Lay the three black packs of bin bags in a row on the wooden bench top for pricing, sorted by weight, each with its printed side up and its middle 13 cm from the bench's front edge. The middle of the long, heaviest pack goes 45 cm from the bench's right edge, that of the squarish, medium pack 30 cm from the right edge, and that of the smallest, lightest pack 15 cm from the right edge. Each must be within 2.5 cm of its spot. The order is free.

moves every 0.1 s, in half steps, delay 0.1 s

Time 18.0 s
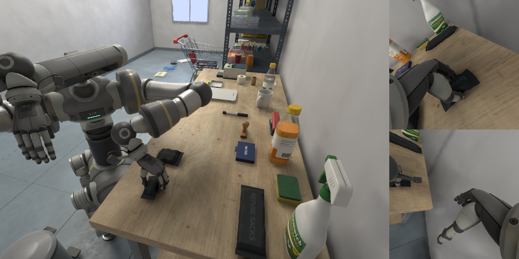C534 R409579347500600500550500413080t513490603i518589604m503590605r489590602l476588586e331562331 L468629354495599484403500526044t513489605i518432606m503433606r489436604l476434594e506575419

Lr500492499l501494499
Ll500495499
Lr500496499
hold
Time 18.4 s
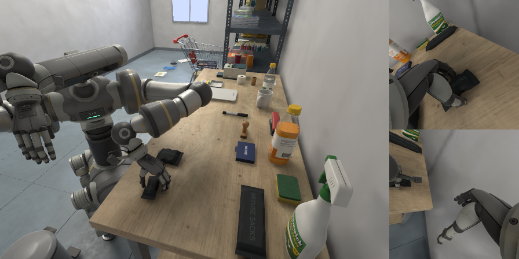C534 R409579347500600500550500413080t513490603i518589604m503590605r489590602l476588586e331562331 L468629354495599484403500526058t513496605i518426605m503425605r489426603l477425592e506575419

hold
hold
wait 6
L500476500
L504450498t500501500i500498501m500499500r500499500l500499500
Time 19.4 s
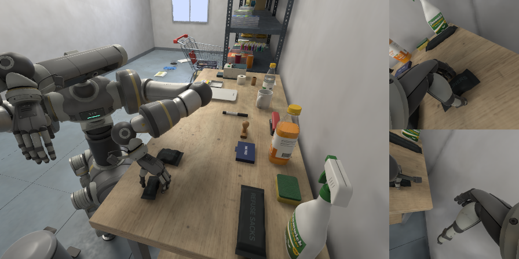C534 R409579347500600500550500413080t513490603i518589604m503590605r489590602l476588586e331562331 L468629354495599484403500526058t513496605i518426605m503425605r489425602l476423591e506575419

L529438490t500504500i500495501m500495500r500495500l500496498e505478522
L556440479t500508500i499492500m500492500r500492500l500494497e513484534
L581462471t500510500i499492500m500489500r500490500l500493497e515494536
L595482467t500511499i500490499m500489500r500492500l500494497e516504534
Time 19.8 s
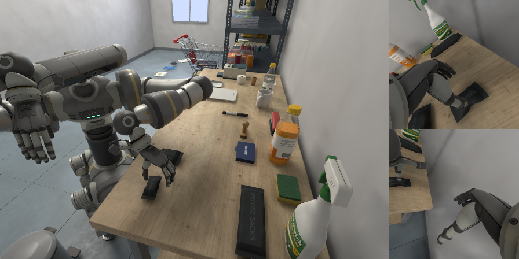C534 R409579347500600500550500413080t513490603i518589604m503590605r489590602l476588586e331562331 L474617351495599484403500526066t513500605i518421606m503421605r489421602l477422590e507571423

L600494464r500493500l500494497e514510527
L600498464498500499500l500495497
L599500465r500497500
L599500465
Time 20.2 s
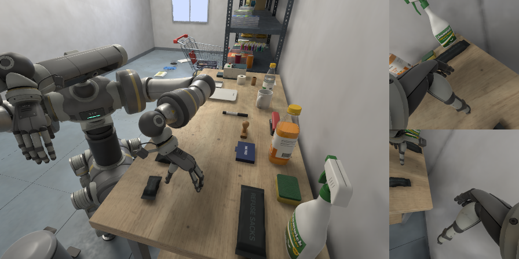C534 R409579347500600500550500413080t513490603i518589604m503590605r489590602l476588586e331562331 L496614344495599484403499526081t513510603i518412604m503411605r489411602l477414587e510572429

L601502466
L599502465e499514492
L600500464e496514483
L599502465e494512476
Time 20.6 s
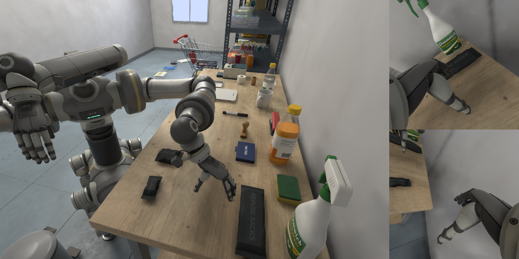C534 R409579347500600500550500413080t513490603i518589604m503590605r489590602l476588586e331562331 L518614336495599484403500526081t513511603i518411604m503410605r489410602l477412585e510574429

L592510467
L582518470
L559522479
L533524488
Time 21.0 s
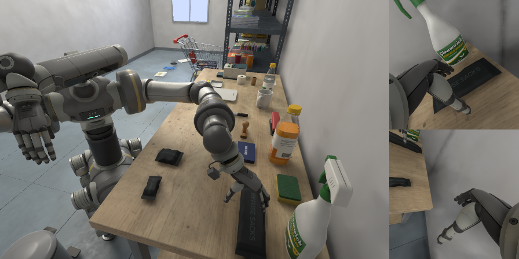C534 R409579346500600500550500413080t513490603i518589604m503590605r489590602l476588586e331562331 L538617329495599484403500526081t513511603i518411604m503410605r489410602l477412585e508577422

L514516496
hold
L498500499
hold
